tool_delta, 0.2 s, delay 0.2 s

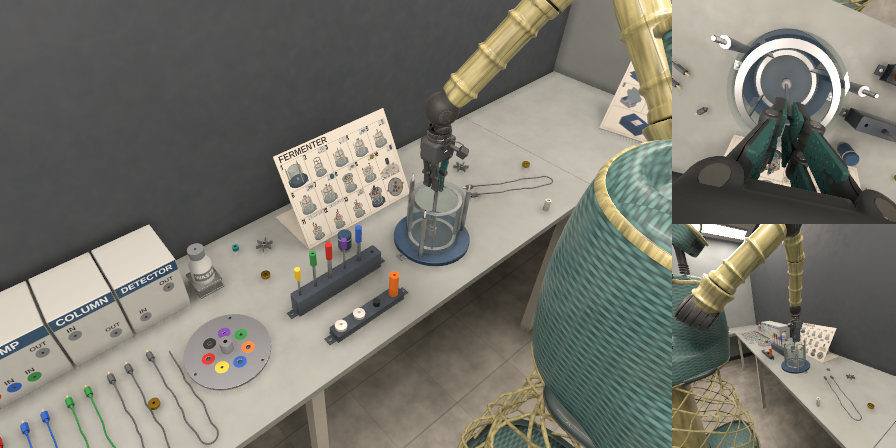R 248 898 1136, 1 100 0, -78 1 -63, 7. Base. Camera 1112, -2 68 73, 100 3 0

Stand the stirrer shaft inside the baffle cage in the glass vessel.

R500500500499500500515 B500500500
